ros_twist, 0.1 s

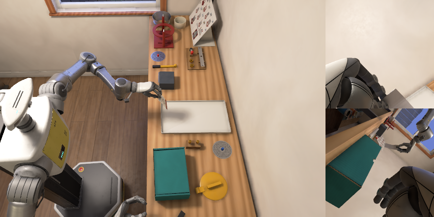R 506 -293 1002, 100 -4 7, 3 100 9, 29, tips 15 28 134, 24 73 135, 7 73 135, -12 75 132. L 620 317 1098, 66 -3 -75, -75 4 -66, 0, tips 17 -43 133, 24 -56 134, 6 -54 135, -12 -50 130. Base. Camera 583 -502 2194, 4 55 -83, 100 -7 0

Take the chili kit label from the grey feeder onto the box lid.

right_twist: {linear: {x: 0.000, y: 0.000, z: 0.000}, angular: {x: 0.00, y: 0.00, z: 0.00}}
right_gripper: {position: 0.029}
right_thumb: {thumb_x: 0.000, thumb_y: 0.000, thumb_z: 0.000}
right_index: {index_x: 0.000, index_y: 0.000, index_z: 0.000}
right_middle: {middle_x: 0.000, middle_y: 0.000, middle_z: 0.000}
right_ring: {ring_x: 0.000, ring_y: 0.000, ring_z: 0.000}
left_twist: {linear: {x: 0.003, y: -0.247, z: -0.001}, angular: {x: 0.00, y: 0.03, z: 0.05}}
left_gripper: {position: 0.000}
left_thumb: {thumb_x: -0.010, thumb_y: 0.001, thumb_z: 0.006}
left_index: {index_x: 0.000, index_y: 0.000, index_z: 0.000}
left_middle: {middle_x: 0.000, middle_y: 0.000, middle_z: 0.000}
left_ring: {ring_x: 0.000, ring_y: 0.000, ring_z: 0.000}
cmd_vel: {linear: {x: 0.000, y: 0.000}, angular: {z: 0.00}}
